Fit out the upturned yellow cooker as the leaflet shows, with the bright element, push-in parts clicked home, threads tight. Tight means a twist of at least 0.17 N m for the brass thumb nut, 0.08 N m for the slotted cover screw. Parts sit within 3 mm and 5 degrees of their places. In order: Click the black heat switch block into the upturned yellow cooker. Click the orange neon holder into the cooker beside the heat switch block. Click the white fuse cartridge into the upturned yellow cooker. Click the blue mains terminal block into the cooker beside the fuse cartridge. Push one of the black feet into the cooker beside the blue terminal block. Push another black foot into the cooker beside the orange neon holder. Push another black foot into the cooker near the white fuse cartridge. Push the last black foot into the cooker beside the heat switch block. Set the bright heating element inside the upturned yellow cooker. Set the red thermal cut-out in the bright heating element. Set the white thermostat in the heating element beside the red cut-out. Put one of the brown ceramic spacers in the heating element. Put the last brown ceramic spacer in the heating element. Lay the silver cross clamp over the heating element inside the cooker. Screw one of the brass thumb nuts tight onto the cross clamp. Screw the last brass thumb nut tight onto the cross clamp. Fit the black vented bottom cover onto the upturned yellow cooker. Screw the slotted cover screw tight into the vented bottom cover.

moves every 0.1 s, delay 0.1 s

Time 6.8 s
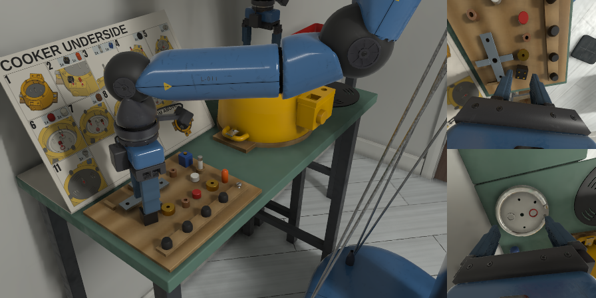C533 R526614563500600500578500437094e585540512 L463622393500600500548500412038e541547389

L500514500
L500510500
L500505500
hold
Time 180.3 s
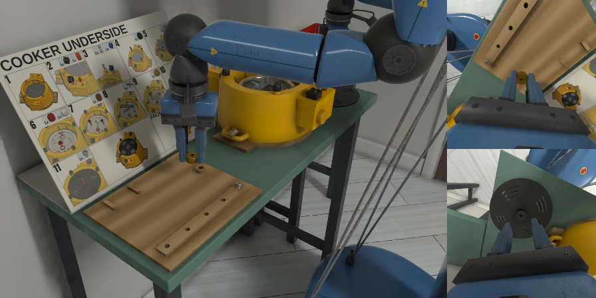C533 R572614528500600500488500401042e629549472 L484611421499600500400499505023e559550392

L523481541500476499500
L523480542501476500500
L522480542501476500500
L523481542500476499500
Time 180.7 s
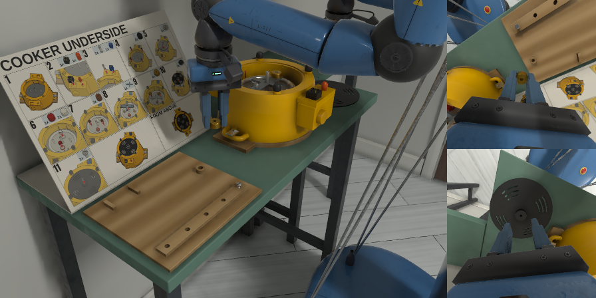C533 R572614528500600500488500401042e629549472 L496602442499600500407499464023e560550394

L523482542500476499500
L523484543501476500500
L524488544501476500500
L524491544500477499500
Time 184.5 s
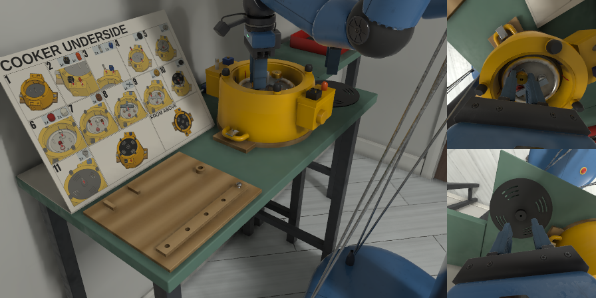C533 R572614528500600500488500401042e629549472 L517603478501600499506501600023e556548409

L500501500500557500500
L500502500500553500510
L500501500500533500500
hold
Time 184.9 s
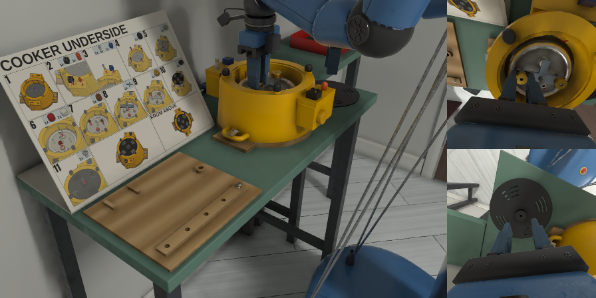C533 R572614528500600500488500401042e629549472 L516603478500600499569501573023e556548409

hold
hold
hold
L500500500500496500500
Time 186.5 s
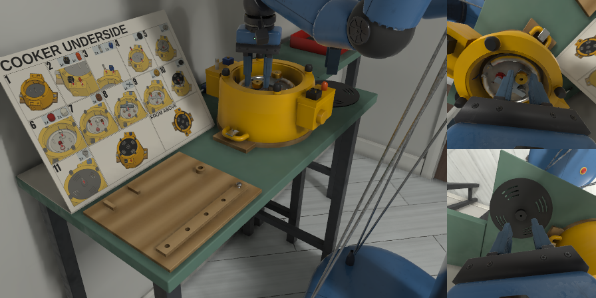C533 R572614528500600500488500401042e629549472 L516603478500600500400500498033e556548409

L500500499500443500500
L500500499500442500500
L500500500500442500500
L501500500500442499500
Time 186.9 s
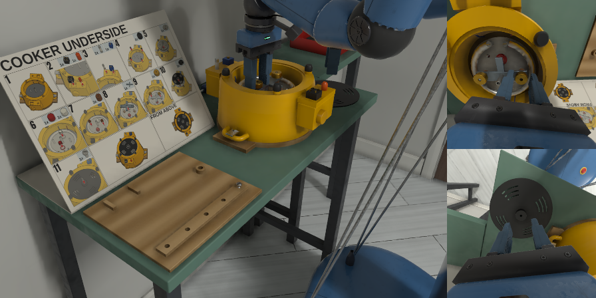C533 R572614528500600500488500401042e629549472 L516603478500600500438500422033e556548409

L501500500500442499500
L500500500500442500500
L500499500500442500500
L500499500500443500500
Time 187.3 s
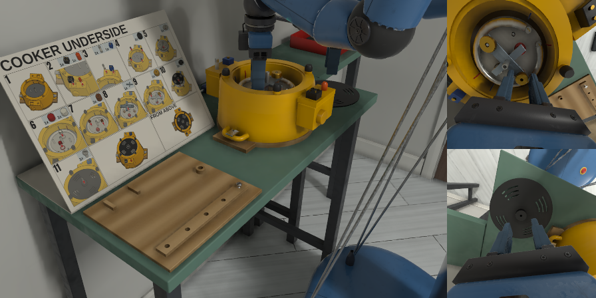C533 R572614528500600500488500401042e629549472 L516603478500600500532500405033e556548409

L500500500500443500500
L500500500500442500500
L500500500500442500500
L500500500500442500500
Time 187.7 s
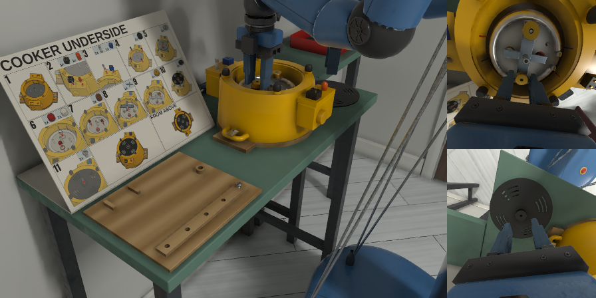C533 R572614528500600500488500401042e629549472 L516603478500600500589500455033e556548409

L500500500500442500500
L500500500500447500485
L500499500500467500500
L500499500500488500500
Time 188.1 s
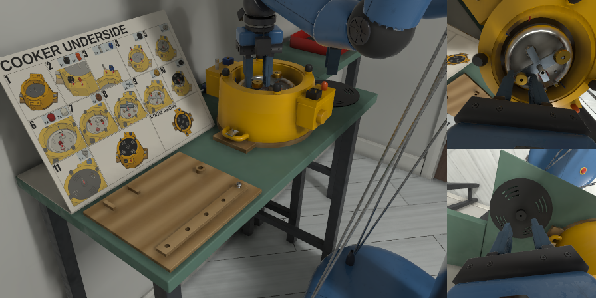C533 R572614528500600500488500401042e629549472 L516603478500600500597500525032e556548409

hold
hold
hold
L500500500500501500492
hold
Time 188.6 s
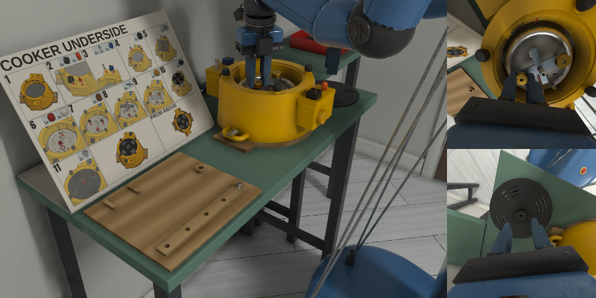C533 R572614528500600500488500401042e629549472 L516603478500600500596500527023e556548409

L500500500500500500500
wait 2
L500500500500525500500
L500500500500549500500
L500500500500557500500
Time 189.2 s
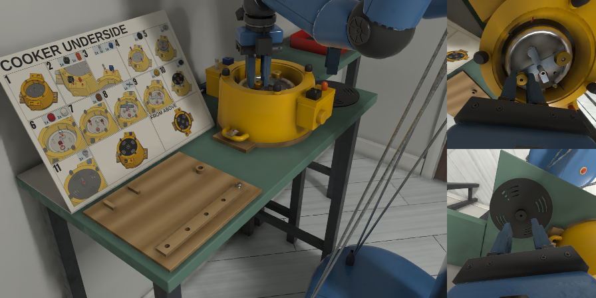C533 R572614528500600500488500401042e629549472 L516603478500600500600500501023e556548409

L500500500500558500500
L500500500500558500500
L500500500500558500500
L499500500500558500500
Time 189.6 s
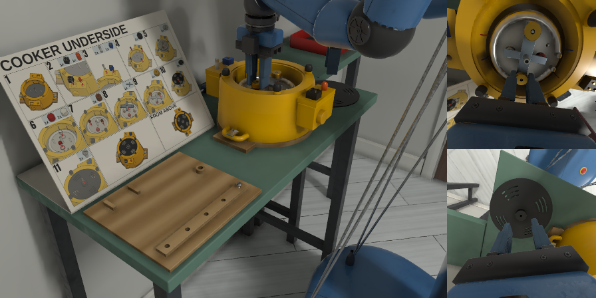C533 R572614528500600500488500401042e629549472 L516603478500600500564500423023e556548409

L499500500500558500500
L499500500500558500500
L499500500500558500500
L499500501500558500500
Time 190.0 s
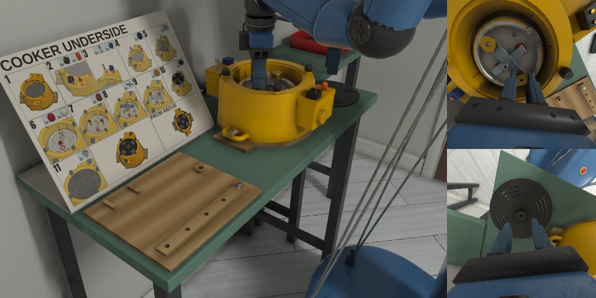C533 R572614528500600500488500401042e629549472 L516603478500600500481500402023e556548409

L499500501500558500500
L499500501500558500500
L499500501500558500500
L499500501500558500500
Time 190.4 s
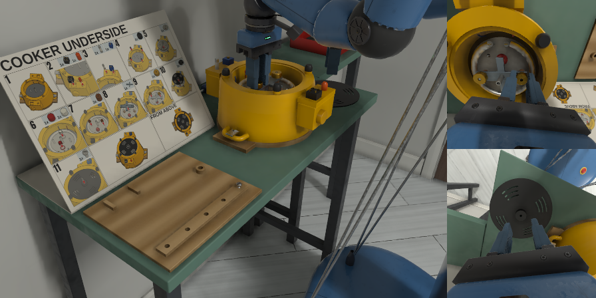C533 R572614528500600500488500401042e629549472 L516603478500600500412500453023e556548409

L500500501500558500500
L500500501500558500500
L500500501500558499500
L500500501500558499500
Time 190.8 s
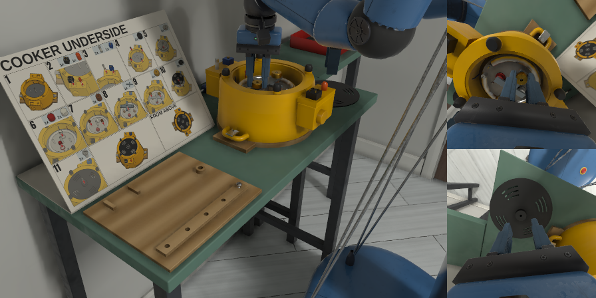C533 R572614528500600500488500401042e629549472 L516603478500600500408500539023e556548409

L500500501500558500500
L500500501500558500500
L500500501500558500500
L500500501500558500500
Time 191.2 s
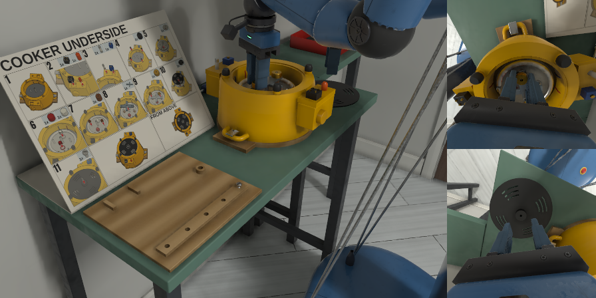C533 R572614528500600500488500401042e629549472 L516603478500600500472500596023e556548409

L500500501500558499500
L501501500500558499500
L500501500500554500510
L500500500500534500500
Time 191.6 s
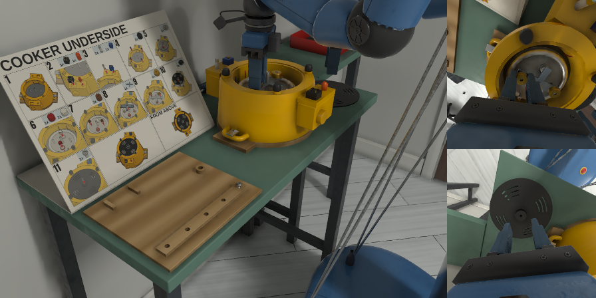C533 R572614528500600500488500401042e629549472 L516603478500600500556500583023e556548409

hold
hold
hold
hold
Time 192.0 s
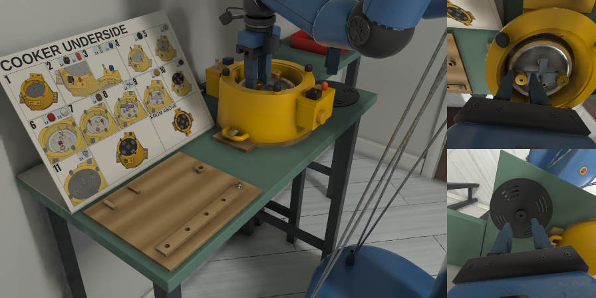C533 R572614528500600500488500401042e629549472 L516603478500600500571500570033e556548409

L501500500500496500500
L501500500500476500500
L500500500500454500500
L500500500500444500500
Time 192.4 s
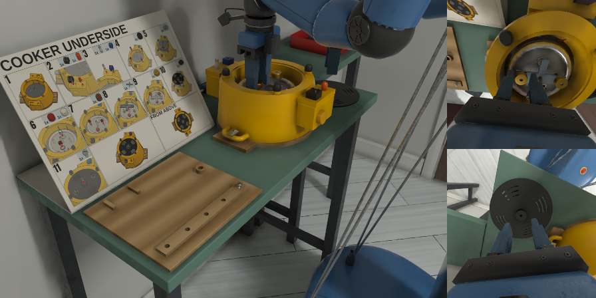C533 R572614528500600500488500401042e629549472 L516603478500600500542500591033e556548409

L500500500500442500500
L500500500500442500500
L500500500500442500500
L500499500500442500500
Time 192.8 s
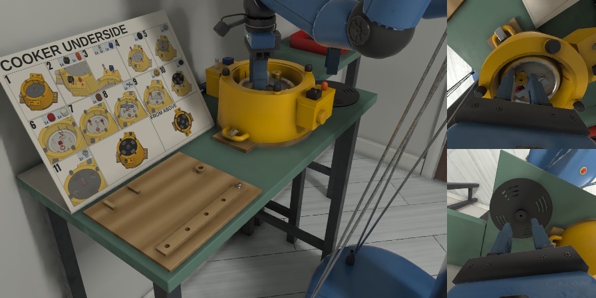C533 R572614528500600500488500401042e629549472 L516603478500600500466500594033e556548409

L500499500500442500500
L500500500500442500500
L500500500500442500500
L500500499500442500500
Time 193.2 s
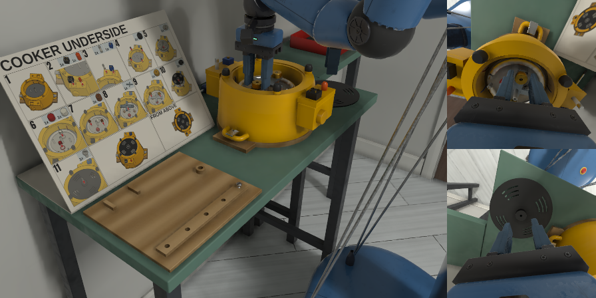C533 R572614528500600500488500401042e629549472 L516603478500600500405500532033e556548409

L500500499500442500500
L500500500500442499500
L500500500500442499500
L500500500499442500500
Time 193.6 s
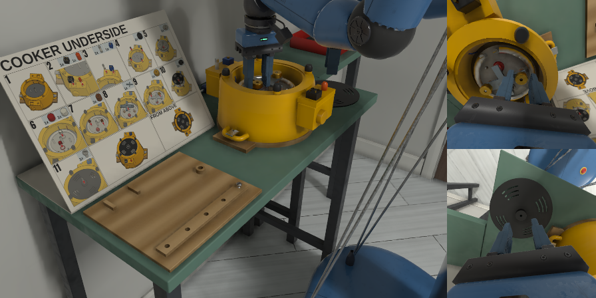C533 R572614528500600500488500401042e629549472 L516603478500600500422500438033e556548409

L500499500499442500500
L500499500500442500500
L500500500500442500500
L501500500500442500500
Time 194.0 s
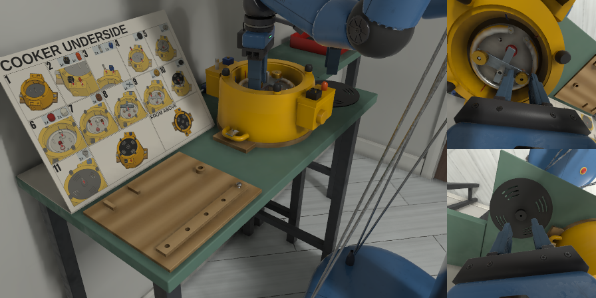C533 R572614528500600500488500401042e629549472 L516603478500600500499500400033e556548409

L500499500500442500500
L500500500500443500500
L500500500500442500500
L500500500500442500500
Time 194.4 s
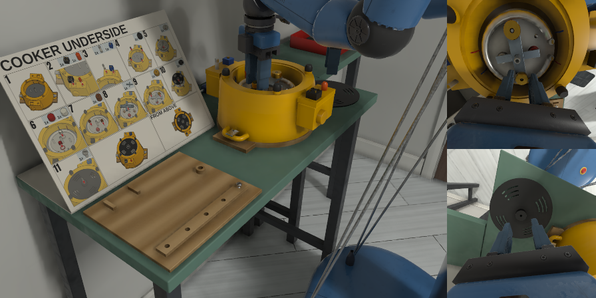C533 R572614528500600500488500401042e629549472 L516603478500600500569500428033e556548409

L500499500500442500500
L500500500500442500500
L500500500500446500485
L500500500500467500500
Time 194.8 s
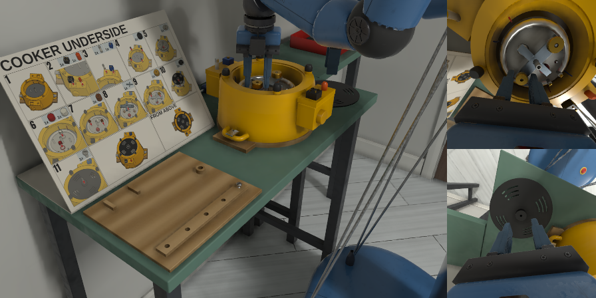C533 R572614528500600500488500401042e629549472 L516603478500600500600500507033e556548409

L500499500500489500500
hold
hold
L500500500
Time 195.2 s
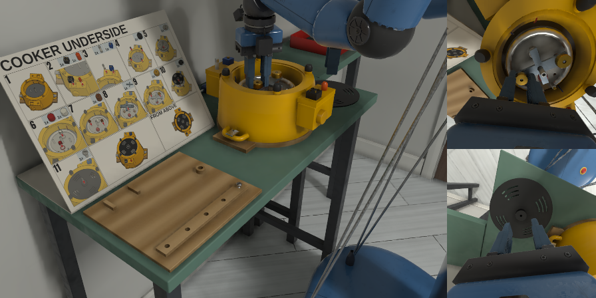C533 R572614528500600500488500401042e629549472 L516603478500600500596500526024e556548409

L500500500500500500491
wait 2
L500500500500525500500
L500500500500549500500
L500500500500557501500
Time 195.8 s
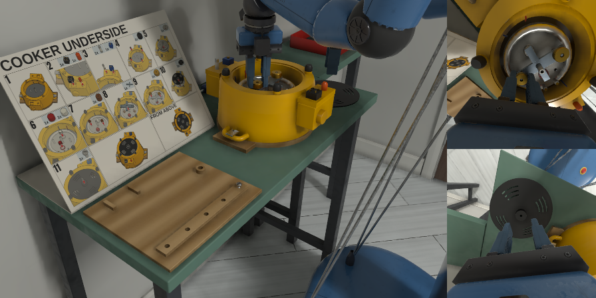C533 R572614528500600500488500401042e629549472 L516603478500600500599500490023e556548409

L500500500500558501500
L500500500500558500500
L499500500500558500500
L499500500500558500500
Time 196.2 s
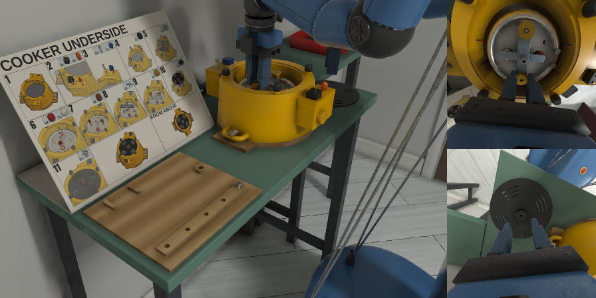C533 R572614528500600500488500401042e629549472 L516603478500600500555500416023e556548409

L499500500501558500500
L499500500501558500500
L499500500500558500500
L499500501501558500500
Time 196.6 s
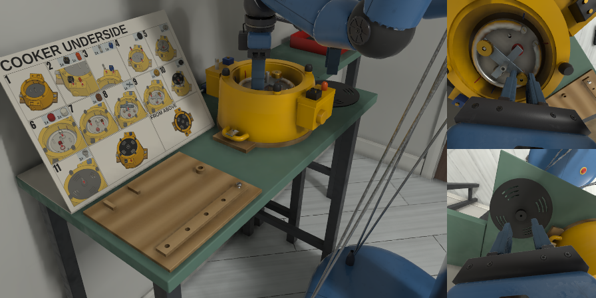C533 R572614528500600500488500401042e629549472 L516603478500600500470500405023e556548409

L499500501501558500500
L499500501501558500500
L499500501501558500500
L499500501501558500500
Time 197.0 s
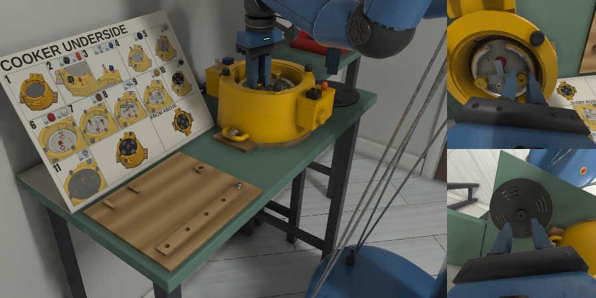C533 R572614528500600500488500401042e629549472 L516603478500600500407500463023e556548409

L500500501501558500500
L500501501501558500500
L500501501500558500500
L500501501500558500500
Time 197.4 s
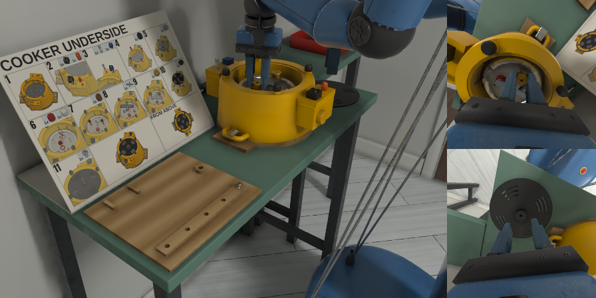C533 R572614528500600500488500401042e629549472 L516603478500600500413500549023e556548409

L500501501500558499500
L500501501500558499500
L500501501500558500500
L501501501500558500500
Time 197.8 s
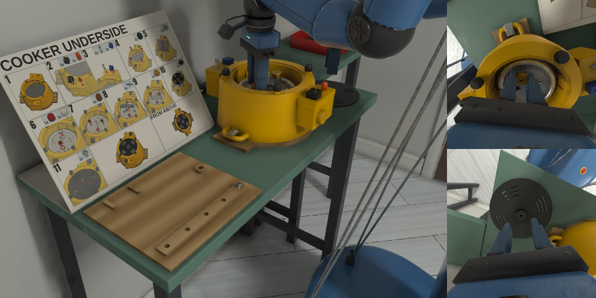C533 R572614528500600500488500401042e629549472 L516603478500600500483500599023e556548409

L501501501500558500500
L501501500500558500500
L501501500500554500510
L501501500500534500500
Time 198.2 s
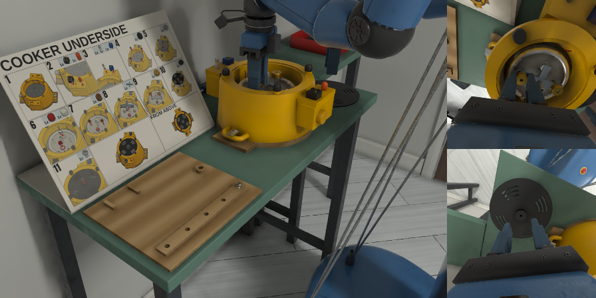C533 R572614528500600500488500401042e629549472 L516603478500600500564500577023e556548409

hold
hold
L500500500500500500500
hold
L500499500500496500500
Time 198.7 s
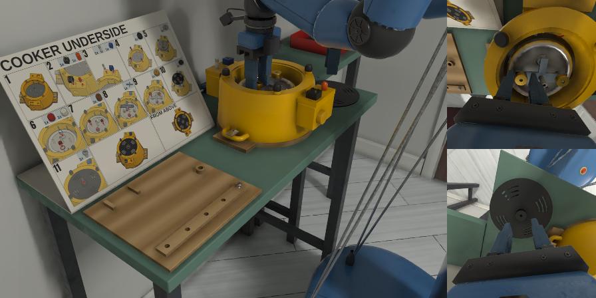C533 R572614528500600500488500401042e629549472 L516604478500600500572500570033e556548409

L500499500500475500500
L500500500500453500500
L500500500500444500500
L500500500500442500500
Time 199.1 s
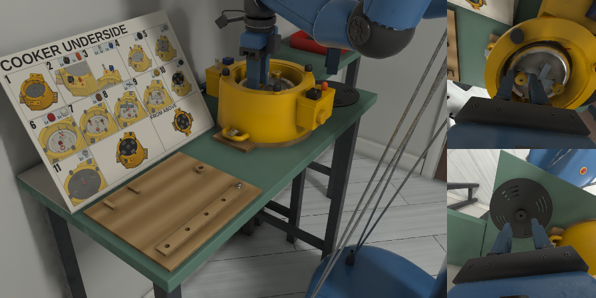C533 R572614528500600500488500401042e629549472 L516604478500600500531500595033e556548409

L500499500500442500500
L500500500500442500500
L500500500500442500500
L500500500500442500500
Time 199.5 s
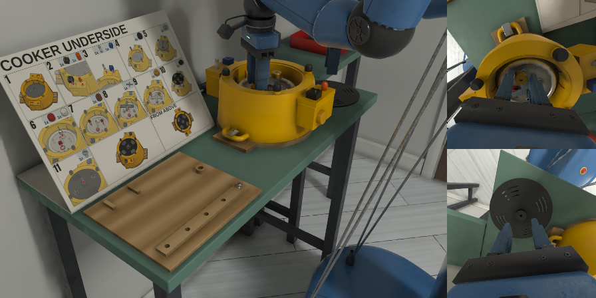C533 R572614528500600500488500401042e629549472 L516604478500600500446500584033e556548409

L500499500500442500500
L500500500500442500500
L500500499500442500500
L500500499500442500500
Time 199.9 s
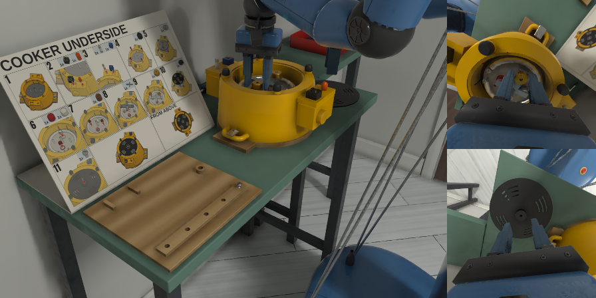C533 R572614528500600500488500401042e629549472 L516604478500600500401500511033e556548409

L500500500500442500500
L501500500500442499500
L500499500500442499500
L500499500500442500500
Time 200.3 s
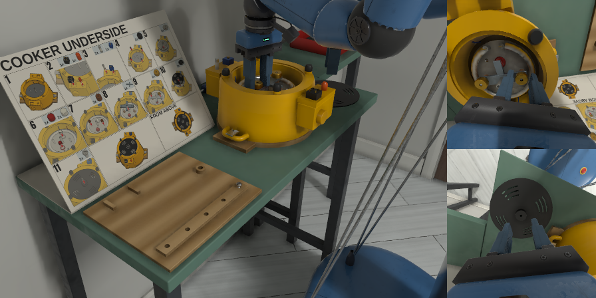C533 R572614528500600500488500401042e629549472 L516604478500600500429500430033e556548409

L500500500500442500500
L500500500500443500500
L500500500500443500500
L500500500500442500500
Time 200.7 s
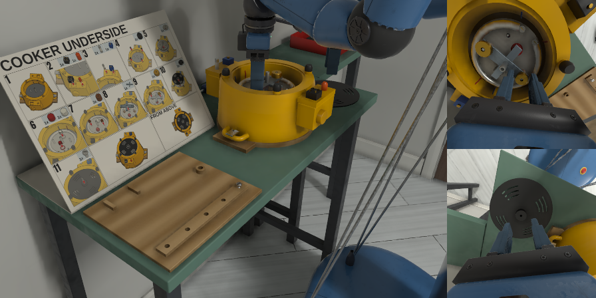C533 R572614528500600500488500401042e629549472 L516604478500600500520500402033e556548409

L500500500500442500500
L500500500500442500500
L500499500500442500500
L500499500500442500500
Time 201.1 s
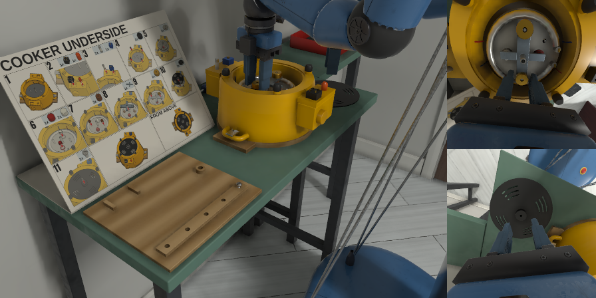C533 R572614528500600500488500401042e629549472 L516604478500600500583500445033e556548409

L500500500500442500500
L501500500500446500485
L501500500500467500500
L500500500500489500500
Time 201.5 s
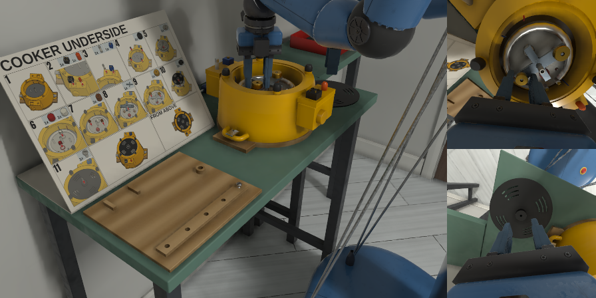C533 R572614528500600500488500401042e629549472 L516604478500600500597500523033e556548409

hold
hold
hold
L500499500500500500491
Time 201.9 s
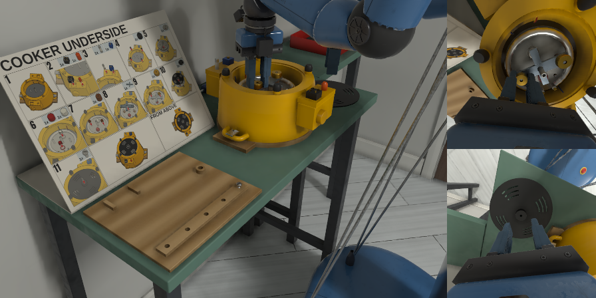C533 R572614528500600500488500401042e629549472 L516604478500600500596500527023e556548409

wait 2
L500499500500525500500
L500499500500549500500
L500499500500557500500
L500499500500558500500
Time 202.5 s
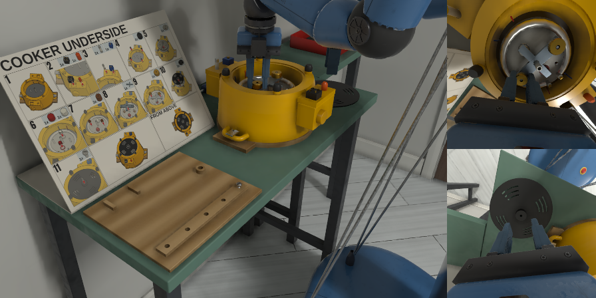C533 R572614528500600500488500401042e629549472 L516604478500600500595500468023e556548409

L500499500500558500500
L499499500500558500500
L499500500500558500500
L499500500500558500500
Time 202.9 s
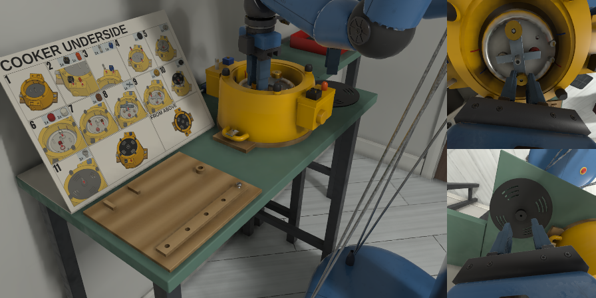C533 R572614528500600500488500401042e629549472 L516604478500600500535500406023e556548409

L499500500500558500500
L499500500500558500500
L499500500500558500500
L499500501500558500500
